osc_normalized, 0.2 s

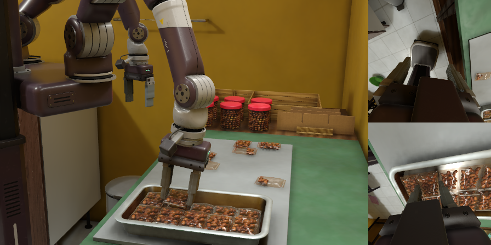R 14 -565 852, -7 13 -99, 51 -85 -15, 46. L 349 -32 919, 0 0 -100, 0 -100 0, 94. Base. Camera -606 -1205 1248, 68 68 -26, 71 -70 1

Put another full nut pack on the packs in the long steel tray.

[-0.003, 0.002, -0.009, 0.005, 0.000, 0.000, -0.29, 0.000, 0.000, 0.000, 0.000, 0.000, 0.000, -1.00, 0.000, 0.000, 0.000]
